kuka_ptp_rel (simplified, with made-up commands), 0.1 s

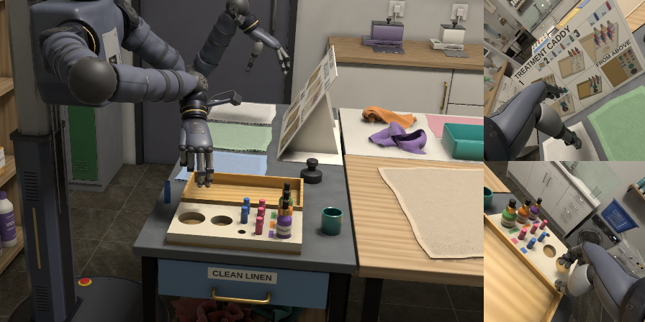R joints 96 62 -109 126 56 -108 136, 437 -359 99, 1 -8 -100, 27 -96 8, 31, tips 15 24 124, 24 70 125, 6 70 125, -10 40 66, -21 39 60. L joints 39 28 -2 116 32 -115 15, 531 302 200, 0 0 -100, -100 0 0, 96, tips 15 12 123, 21 -106 124, 4 -106 125, -13 -107 122, -28 -104 102. Torso joints 707. Base. Camera 656 -1675 689, -9 92 -38, 99 11 4

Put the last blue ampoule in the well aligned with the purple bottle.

R: PTP_REL {A1 -0.87, A2 -0.65, A3 0.33, A4 2.13, A5 0.79, A6 -1.71, A7 3.32}
R: GRIP(31.2)
